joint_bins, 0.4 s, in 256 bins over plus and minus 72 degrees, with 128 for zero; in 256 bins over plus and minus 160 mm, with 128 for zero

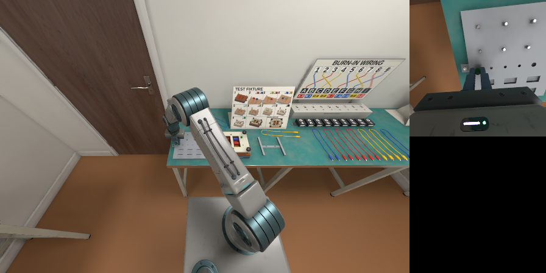R joints -35 55 -1 86 1 39 34, 546 326 834, 0 0 -100, -1 -100 0, 11. Torso joints 566. Base. Camera 0 150 1571, 63 -1 -78, -1 -100 0

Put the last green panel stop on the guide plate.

137 114 128 144 127 126 120 15 128 128 128 128
